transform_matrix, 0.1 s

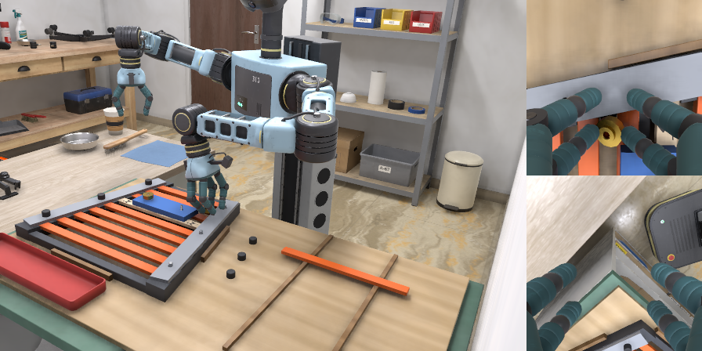R 401 -240 198, 0 0 -100, -94 34 0, 60, tips 19 -38 131, 19 38 131, -19 37 131, -19 -38 131. L 393 247 67, -11 24 -96, 91 42 0, 19, tips 18 18 131, 19 -18 131, -19 -21 132, -19 14 130. Base. Camera 903 1178 587, -54 -75 -38, -82 57 4
right matrix: -0.340 -0.940 0.002 0.401 -0.940 0.340 0.001 -0.240 -0.002 -0.001 -1.000 0.198; gripper: 0.060; thumb: 0.019 -0.038 0.131; index: 0.019 0.038 0.131; middle: -0.019 0.037 0.131; ring: -0.019 -0.038 0.131
left matrix: -0.406 0.907 -0.109 0.393 0.874 0.421 0.242 0.247 0.266 0.003 -0.964 0.067; gripper: 0.019; thumb: 0.018 0.018 0.131; index: 0.019 -0.018 0.131; middle: -0.019 -0.021 0.132; ring: -0.019 0.014 0.130
base: 0.000 0.000 0.000

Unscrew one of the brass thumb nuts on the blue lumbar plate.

right matrix: -0.340 -0.940 0.002 0.400 -0.940 0.340 0.001 -0.240 -0.002 -0.002 -1.000 0.198; index: 0.019 0.038 0.132; middle: -0.019 0.038 0.131
left matrix: -0.405 0.908 -0.110 0.393 0.875 0.420 0.242 0.247 0.266 0.002 -0.964 0.067; middle: -0.019 -0.017 0.130; ring: -0.019 0.011 0.129
